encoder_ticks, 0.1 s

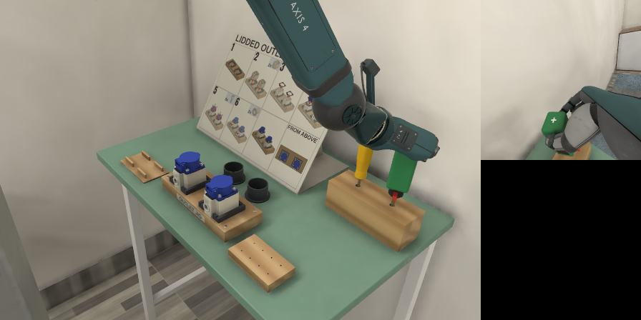R joints 95 67 79 -21 75, 33 -749 213, 53 -61 -59, -82 -55 -17, 24, tips 14 19 125, 15 73 126, 6 43 69. Torso joints 838. Base. Camera -430 -175 608, 76 -37 -54, -44 -90 1
3127,2811,2950,1807,2897,24,14,19,125,15,73,126,6,43,69,838,0,0,2048

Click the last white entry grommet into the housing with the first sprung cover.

3127,2811,2947,1816,2899,9,15,23,124,15,69,125,6,43,69,838,0,0,2048
